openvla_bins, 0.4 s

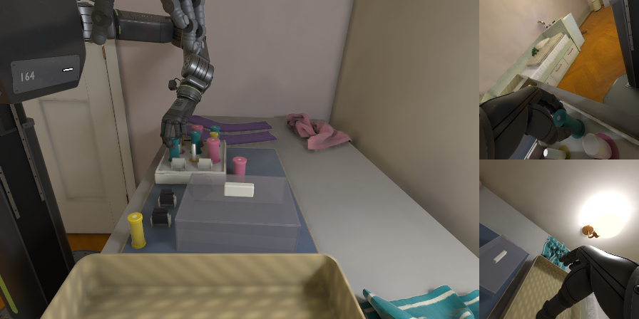R -91 -120 259, -5 90 43, 99 10 -10, 81, tips 13 -10 103, 18 89 104, 3 90 105, -11 90 102, -24 88 86. L -174 -45 703, -8 90 42, 38 -36 85, 19, tips 13 -23 105, 21 -54 105, 5 -53 105, -9 -36 47, -18 -35 42. Base. Camera 1143, 5 -90 -43

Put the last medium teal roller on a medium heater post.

128 128 128 128 128 128 255 128 128 128 128 128 128 128 128 128 128 128 128 128 128 128 128 128 128 128 128 128 67 126 142 132 129 120 130 128 122 130 128 128 128 128 128 128 128 128 128
